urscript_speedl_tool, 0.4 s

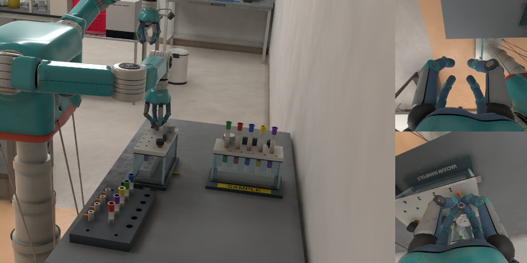R -92 586 1593, 0 100 0, 94 0 34, 8, tips 0 -10 122, 10 0 122, 0 11 122, -11 0 122. L -167 385 1988, -1 100 0, 59 0 -81, 36, tips 0 25 123, 25 0 123, 0 -25 123, -25 0 123. Base. Camera 1555, 3 36 93, 100 -8 0

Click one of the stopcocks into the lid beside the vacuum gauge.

speedl(in_tool([0.001, -0.001, -0.005, 0.00, 0.00, 0.00]), a=5) # right
rq_move(231) # right
set_thumb([0.000, -0.057, 0.036]) # right
set_index([0.076, 0.000, 0.056]) # right
set_middle([0.000, 0.077, 0.054]) # right
set_ring([-0.077, 0.000, 0.054]) # right
speedl(in_tool([0.000, 0.000, 0.000, 0.00, 0.00, 0.00]), a=5) # left
rq_move(182) # left
set_thumb([0.000, 0.000, 0.000]) # left
set_index([0.000, 0.000, 0.000]) # left
set_middle([0.000, 0.000, 0.000]) # left
set_ring([0.000, 0.000, 0.000]) # left
set_base([0.000, 0.000, 0.000])
